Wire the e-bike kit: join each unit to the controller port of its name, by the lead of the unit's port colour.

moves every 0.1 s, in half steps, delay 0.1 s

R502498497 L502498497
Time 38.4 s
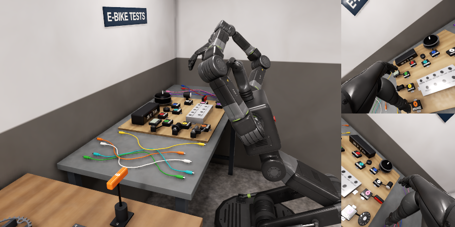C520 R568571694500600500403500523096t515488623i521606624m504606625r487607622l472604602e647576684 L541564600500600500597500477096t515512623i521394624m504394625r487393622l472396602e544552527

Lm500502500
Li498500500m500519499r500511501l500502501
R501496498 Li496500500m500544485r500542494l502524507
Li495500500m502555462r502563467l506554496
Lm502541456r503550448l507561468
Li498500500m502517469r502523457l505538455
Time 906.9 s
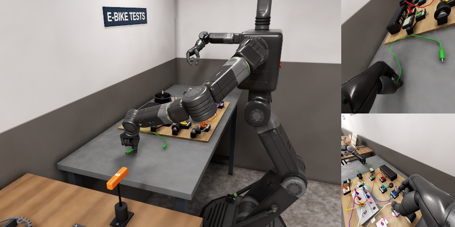C520 R537574694509582443401500484013t515528624i515566625m506543574r490540566l479539559e627536696 L455643518500600500535500406000t520451623i516443625m507455562r490456556l478458551e523567458

Lt497488494i503517493m500500501r500501500
L499500497t496500499i501507497m500500502r500502504l501502502
Lt495515501i499496500m500501506r500502507l500501504
Lt495518501i499492500m499501507r500502508l500502505
Li499492501
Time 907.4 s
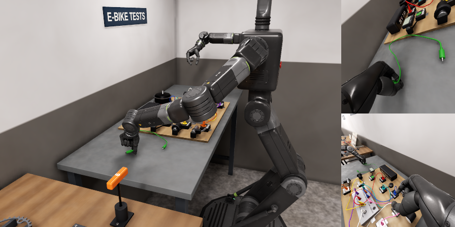C520 R537574694509582443401500484013t515528624i515566625m506543574r490540566l479539559e627536696 L455643518500600500535500406000t516463624i516440625m507456568r490459562l478460555e523567458

Lt499508501r500501503l500500502
Lm500500502r500500502l501500502
Lm500500502
Lm500500502l500500502
Lm500500502l500500502
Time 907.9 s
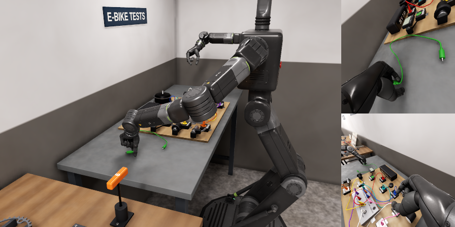C520 R537574694509582443401500484013t515528624i515566625m506543574r490540566l479539559e627536696 L455643518500600500535500406010t515471625i515435626m506456572r490460566l479461558e523567458

Lm500500502
Lm500500502
L502492501498500506500
L502482501496502514500
L503474499492506523500
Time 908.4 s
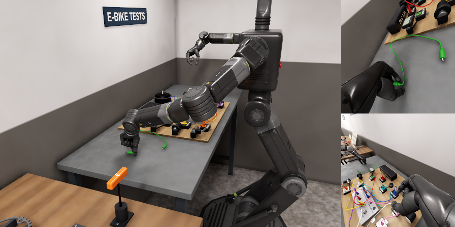C520 R537574694509582443401500484013t515528624i515566625m506543574r490540566l479539559e627536696 L455642518496600499535500406010t515471625i515435626m506457574r490460566l479461560e524566457

L502470497489508531500
L502468497488510537500
L500470496487512539500
L499474497489512536500
L499480497492510531500
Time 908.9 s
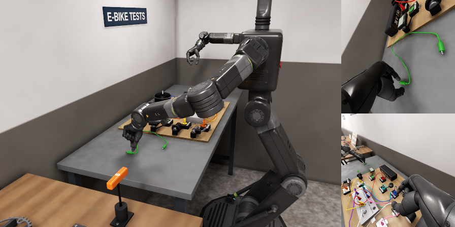C520 R537574694509582443401500484013t515528624i515566625m506543574r490540566l479539559e627536696 L454635517467594491527500404010t515471625i515435626m506457574r490460566l479461560e528560450

L498486499496506521500
hold
hold
hold
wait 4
L501500498
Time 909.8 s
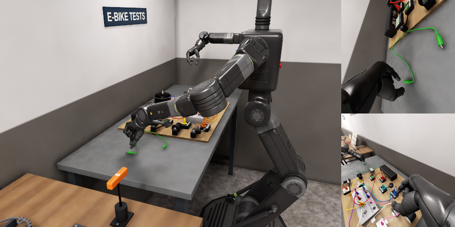C520 R537574694509582443401500484013t515528624i515566625m506543574r490540566l479539559e627536696 L453633517458590490524500403010t515471625i515435626m506457574r490460566l479461560e529559449

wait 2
L501500498500512504500
L503500499497526508500
L501500498497540515500
L500500500498548518500
L500500500500554519500
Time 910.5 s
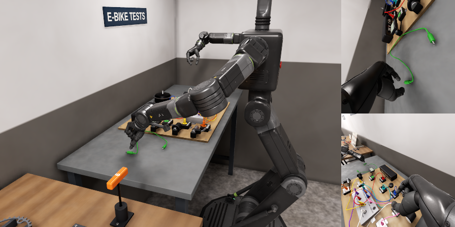C520 R537574694509582443401500484013t515528624i515566625m506543574r490540566l479539559e627536696 L453634517450587499502500400010t515471625i515435626m506457574r490460566l479461560e530559449

L502500501501556520500
L502498501504548517500
L500498500503538514500
L500498500502522508500
hold
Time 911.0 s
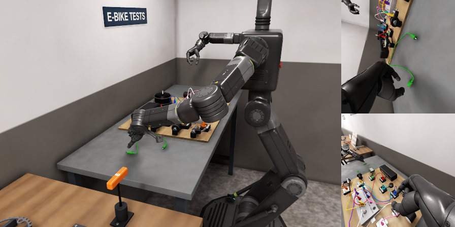C520 R537574693509582443401500484013t515528624i515566625m506543574r490540566l479539559e627536696 L453633518443580520467500406010t515471625i515435626m506457574r490460566l479461560e531565450

hold
L500498500
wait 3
L501508498505500508500
L502518497507500514500
L505528496509500520500
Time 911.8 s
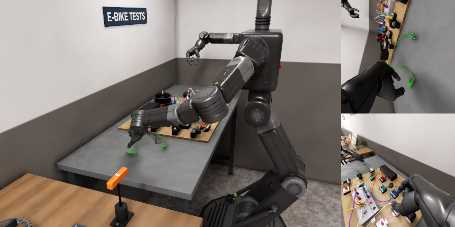C520 R537574694509582443401500484013t515528624i515566625m506543574r490540566l479539559e627536696 L453634519441578521466500406010t515471625i515435626m506457574r490460566l479461560e532567450

L504526498509500523500e523526498
L503526499509500523500
L501524498510500521500
L501526498510500521500e537558512
L504526498509500520500e541564517
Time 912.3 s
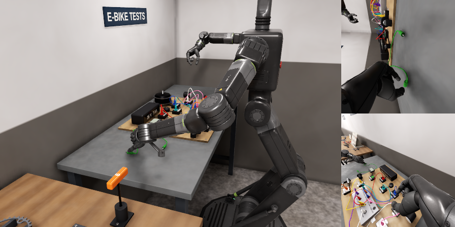C520 R537574693509582443401500484013t515528624i515566625m506543574r490540566l479539559e627536696 L453641518427563528466502406010t515471625i515435626m506457574r490460566l479461560e539575451

L504524498506500513500e534552517
L502518497e517530514
hold
L500504500
hold
